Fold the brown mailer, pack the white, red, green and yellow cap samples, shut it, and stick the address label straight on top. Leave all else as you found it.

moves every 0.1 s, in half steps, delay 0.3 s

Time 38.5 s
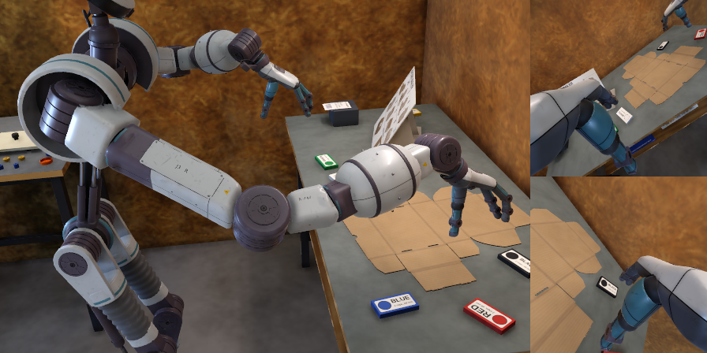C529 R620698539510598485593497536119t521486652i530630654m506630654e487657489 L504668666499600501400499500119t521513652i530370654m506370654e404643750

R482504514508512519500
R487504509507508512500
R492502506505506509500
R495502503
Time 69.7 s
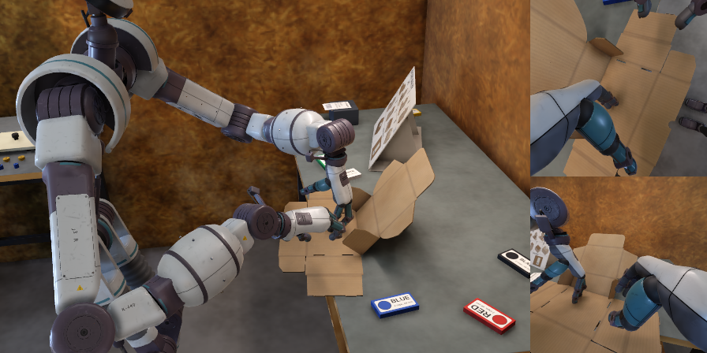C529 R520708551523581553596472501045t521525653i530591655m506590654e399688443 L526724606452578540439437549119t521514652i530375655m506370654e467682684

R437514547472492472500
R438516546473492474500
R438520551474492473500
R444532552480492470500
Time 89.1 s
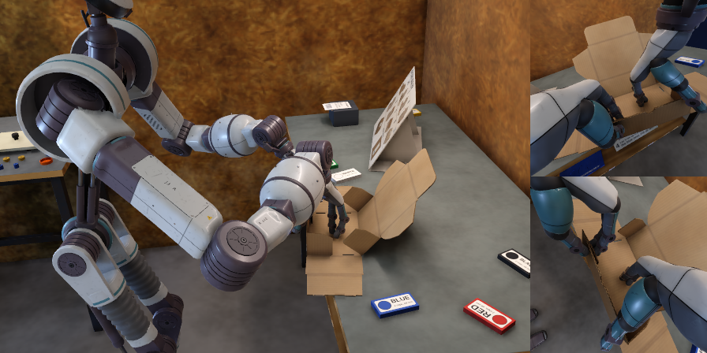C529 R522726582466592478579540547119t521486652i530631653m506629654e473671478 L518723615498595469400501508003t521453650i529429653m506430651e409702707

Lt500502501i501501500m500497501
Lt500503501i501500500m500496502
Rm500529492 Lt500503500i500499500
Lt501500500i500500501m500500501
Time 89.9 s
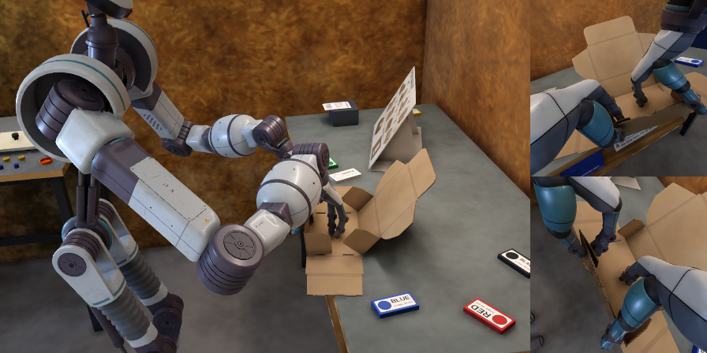C529 R522727582468593480580538547119t521486652i530629653m506630654e471672476 L518723615498595469400501508012t520460653i530428654m506426654e409702707

Rm500528493 L509488500t500499500i500499500
L509476504t500500499m500499500
Rm500524494 L508464507t500500499i500499500m500498500
L507452514t500500499i500499500
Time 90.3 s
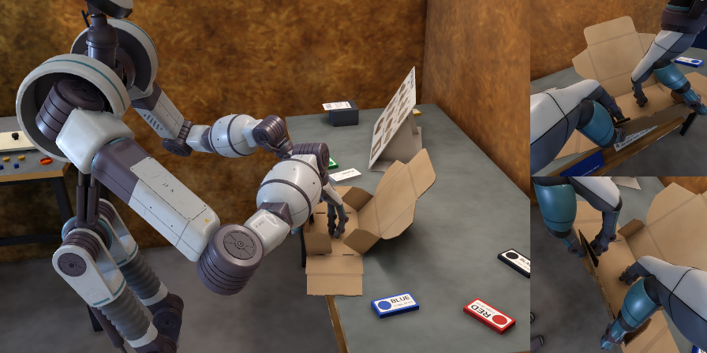C529 R522727582468593480580538547119t521486652i530629653m506633653e471672476 L518723615498595469400501508013t520461653i530428654m506427654e409702707

Rm500523495 L509442518t500501500i500498500m500497500
Rm500522495 L515452528494500506500t501505500i500493500m500493500
Rm500521495 L526464536484500508500t501509500i500489500m500490500
Rm500521495 L536484547473500512500t501511500i500487500m500488500
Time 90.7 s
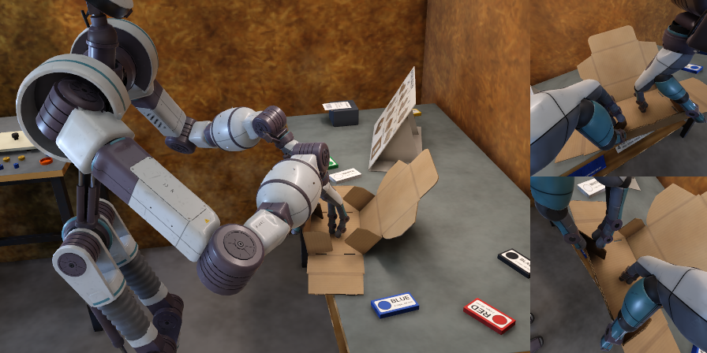C529 R522726582468593480580537547119t522486652i530629653m506634653e471672476 L519714616499595469400501508016t520462652i530427654m506425654e412700708

Rm500520496 L543498552465500512500t501511500i500487500m500488500
L547506554462498513500t501512500i500488500m500489500
Rt499501500m500519496 L548506556462498513500t500512500i500488500m500489500
Rm500519496 L548506556462498513500t500512500i500489500m500489500
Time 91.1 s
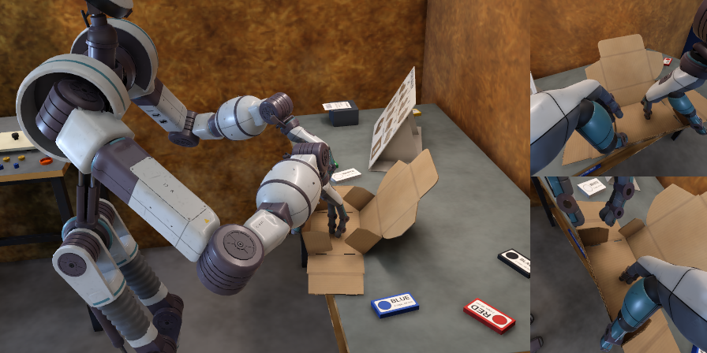C529 R522726582468593480580537547119t522486652i530629653m506634654e471672476 L523707623493590458400496508037t521472653i530414654m506414654e414696713

Rm500518496 L547510554461498512500t500512500i500489500m500489500
L548514545463496515500t500511500i500489500m500489500
R499526498m500517497 L551518532465492519500t500511500i500489500m500489500
Rt500501500m500517497 L556522516470490525500t500511500i500489500m500488500
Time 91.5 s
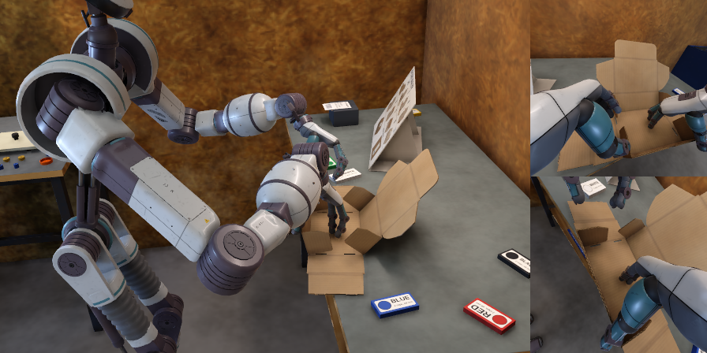C529 R522727582469593480580537547119t522486652i530629653m506633654e471672476 L532707632486575436401489510066t521486653i530400654m506400654e412694715

L556528502474490527500t500512500i500489500m500488500
Rm500516497 L556530495476490528500t500511500i500490500m500489500
L554532496477488530500t500511499i499490500m500489500
Rm500515498 L554530496477488530500i499495500
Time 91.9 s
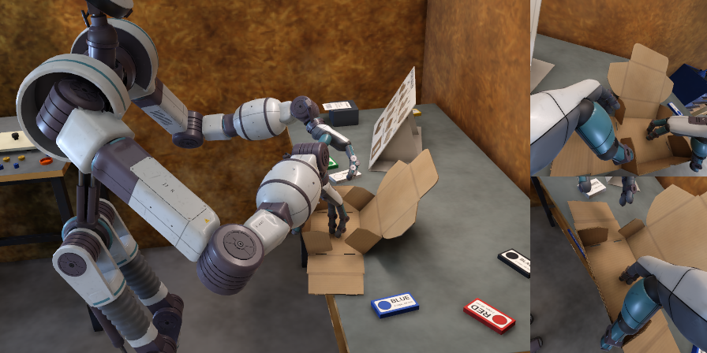C529 R522727582469593480580537547119t522486652i530629653m506633654e471672476 L541709637480556419403478508094t521500653i530386655m506385654e416696711

Rt499501500 L556530495476488528500t500503500i500496500
Rt499502500 L554532494476488528500
Rm500514498 L551530494478490527500
Rt500503500 L543524495483492523500
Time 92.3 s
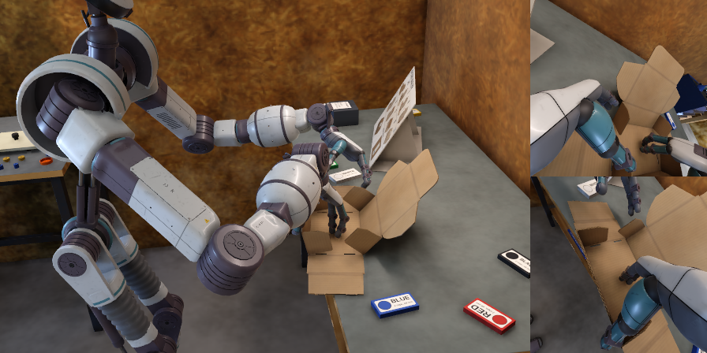C529 R522727582469593480580537548119t522486651i530629653m506632654e471672476 L551713635477537410409459507118t521512652i530375655m505373654e426698703

Rt500503500 L532520497487494518500t501499500
Rt500505501m500514498 L519514497494494510500t501502499i500498499m500497500
L509508500
R496526497495500512500m500513498
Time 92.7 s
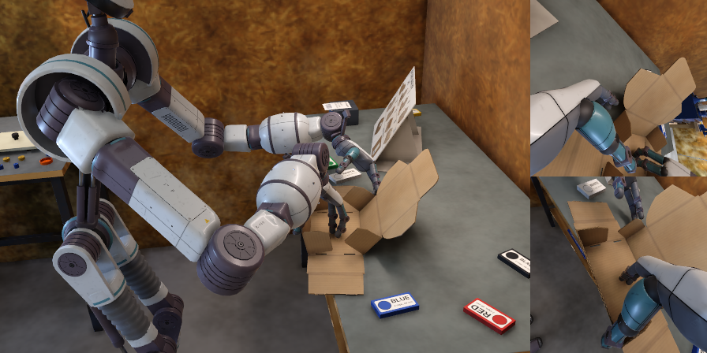C529 R522727582469593480580537548119t522489651i530629653m506632654e471672476 L560717634477520405417445509119t521512652i530373654m505373654e435699696

L504502503500500500500t500501500
Rt500502501
Rm500512499
hold
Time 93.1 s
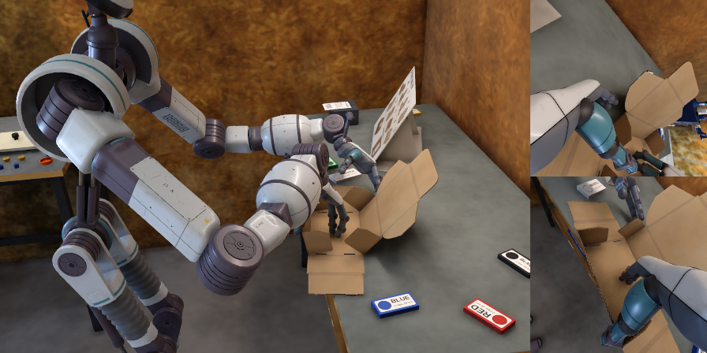C529 R522727582469593480580536547119t522491652i530629653m506632654e471672476 L561718634478517404418443508119t522514651i530371653m505370654e436700694

hold
Rm500511499
Rt500502500
Rt500501500 L503504485
L502506465
Rm500510499 L500506448
L501504445
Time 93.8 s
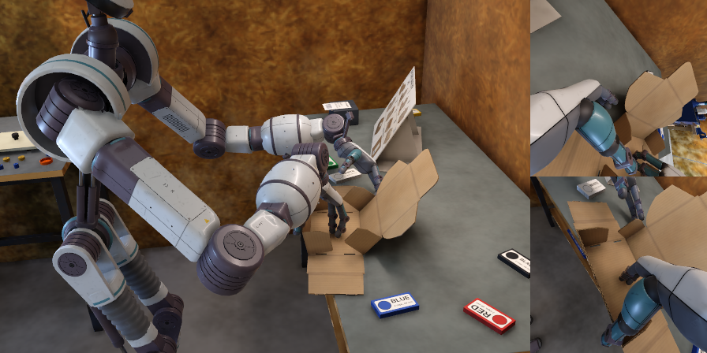C529 R522727583469593480580536547119t522491652i530629653m506632654e471672476 L561718634478517404418443508119t522514652i530371653m505370654e437699694

L497502447499502498500
L492504455499502494500
L479502468497506486500
Rm500509499 L468498483497510477500
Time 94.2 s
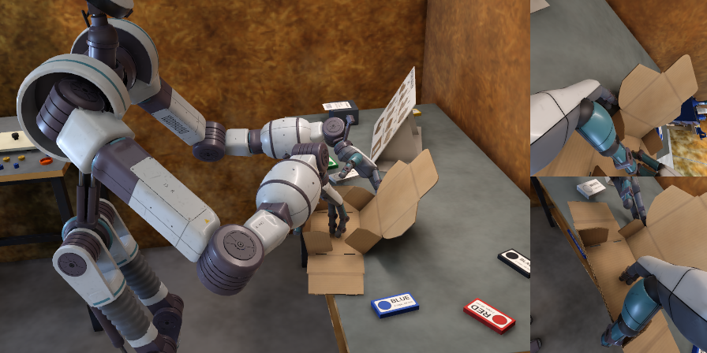C529 R522727583469593480580536547119t522490652i530629653m506632654e471672476 L561718625478517404418443508119t522514652i530371653m505370654e436701691

L462498493497514472500
Rm501509499 L460504496496514475500
R498524496 L460510496494514480500
Rm501509500 L460514496495512482500
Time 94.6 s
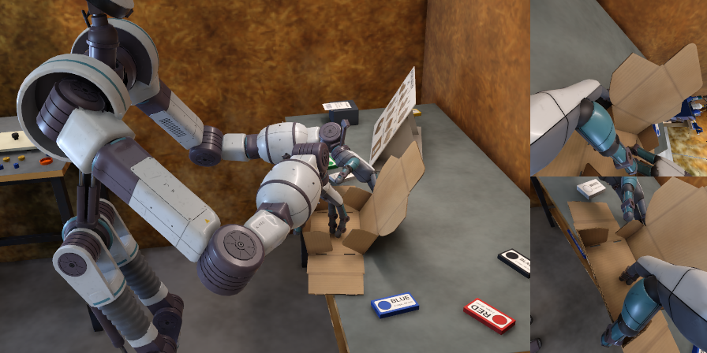C529 R522727583469593481580536548119t522490652i530629653m506631654e471672476 L556718619476518405414451512119t522514652i530370653m505370654e433705689

R496524497 L469512496495510482500
Rm500509500 L479514495494510480500
Rm500509500 L490512494494508480500
L495512496495506482500i500502500
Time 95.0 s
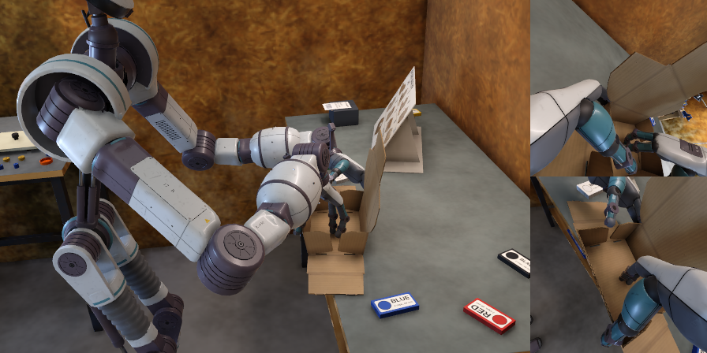C529 R522727583469593480580537547119t522490652i530629653m506631654e471672476 L547719618471520406409466521119t522514652i530370653m505370654e426708688

L499510498497504490500i500503500
Rm500509500 L502506499i500504501
Li499507503
Lt499500500i499508503
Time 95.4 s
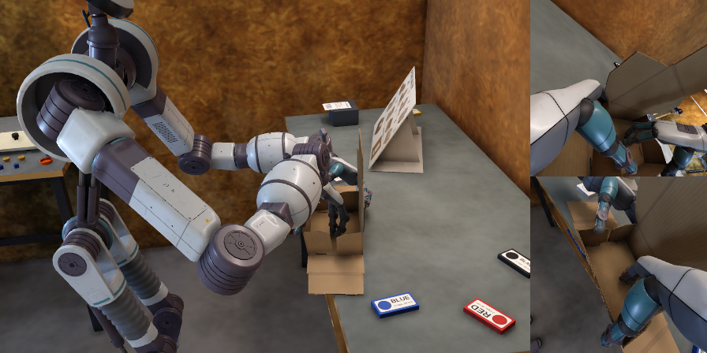C529 R522727583469593480580537547119t522490652i530629653m506631654e471672476 L544720617469521407406479527119t522514652i530371653m505370654e423710685

hold
Rt499501500 Li500505501
Lt499499500
Rm500509499
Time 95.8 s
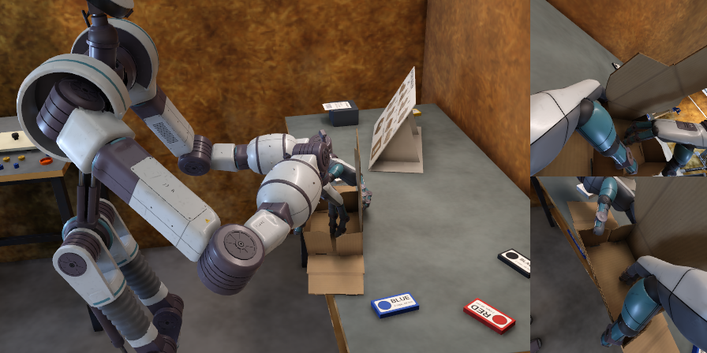C529 R522727583469593480580537547119t522490652i530629653m506630655e471672476 L544721617468520407406481528119t522514652i529375655m505370654e423710685

Lt498499500i500503500
hold
Rt500501500
Li500506502
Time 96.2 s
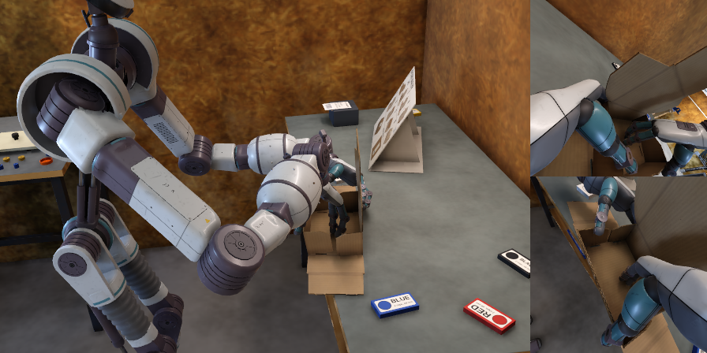C529 R522727583469593480580536548119t522491652i530629653m506630655e471672476 L544721617468520407406481528119t522514652i529377655m505370654e424710685

Li500508502
hold
Li500506501
Li500506501
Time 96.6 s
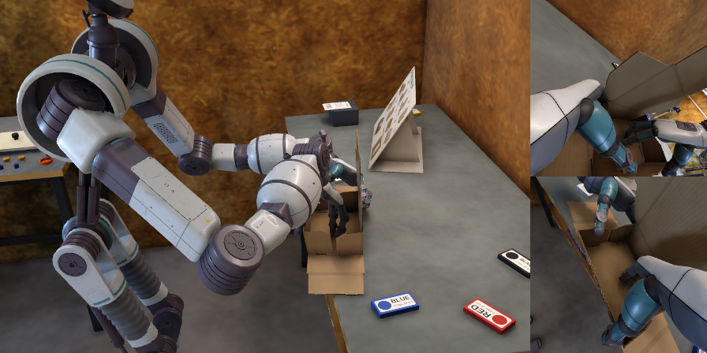C529 R522727583469593480580537548118t522492652i530629653m506631654e471672476 L544721617468520408406481528119t522514652i529377655m505370654e424710685

Lt499500499
hold
Lt499500499
Lt499498500
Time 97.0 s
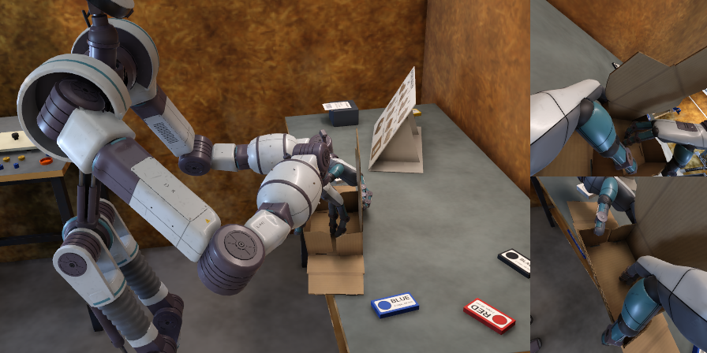C529 R522727583469593480580537548118t522492652i530629653m506630654e471672476 L544721617468520407406480528119t521514652i530378655m505370654e424710685

Rm500509500 Lt499497501i500507502
Lt499496501i500508502
Lt500495501
Rt500499500m499509500
